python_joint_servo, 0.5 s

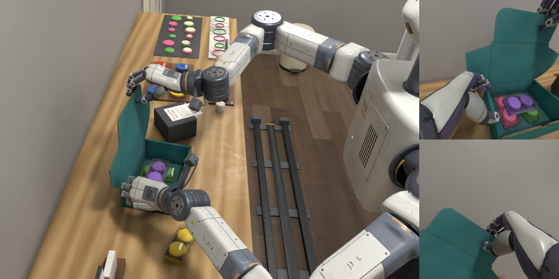R joints 92 44 -97 110 6 -74 94, 688 -181 284, 70 -11 -70, 70 -11 71, 14, tips 15 33 125, 21 62 125, 4 62 125, -13 58 122, -27 65 110. L joints 57 31 -73 91 37 -30 79, 639 -26 99, 9 -70 -71, -98 6 -19, 61, tips 16 -9 124, 21 -85 125, 4 -85 126, -12 -85 121, -28 -87 110. Torso joints 776. Camera 510 754 893, -3 -78 -62, -100 -2 7
right.servo_j([1.600, 0.763, -1.696, 1.915, 0.097, -1.297, 1.645])
right.gripper.move(0.014)
right.move_thumb(0.015, 0.033, 0.125)
right.move_index(0.021, 0.062, 0.125)
right.move_middle(0.004, 0.062, 0.125)
right.move_ring(-0.013, 0.058, 0.122)
right.move_little(-0.027, 0.065, 0.110)
left.servo_j([1.001, 0.536, -1.269, 1.583, 0.645, -0.517, 1.370])
left.gripper.move(0.061)
left.move_thumb(0.016, -0.009, 0.124)
left.move_index(0.021, -0.085, 0.125)
left.move_middle(0.004, -0.085, 0.126)
left.move_ring(-0.012, -0.085, 0.121)
left.move_little(-0.028, -0.087, 0.110)
torso.move(0.776)

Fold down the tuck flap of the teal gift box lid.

right.servo_j([1.573, 0.764, -1.706, 1.926, 0.025, -1.310, 1.674])
right.gripper.move(0.009)
right.move_thumb(0.015, 0.032, 0.125)
right.move_index(0.021, 0.059, 0.126)
right.move_middle(0.004, 0.054, 0.125)
right.move_ring(-0.013, 0.057, 0.121)
right.move_little(-0.027, 0.062, 0.109)
left.servo_j([1.002, 0.534, -1.271, 1.579, 0.647, -0.516, 1.368])
left.gripper.move(0.062)
left.move_thumb(0.014, -0.008, 0.124)
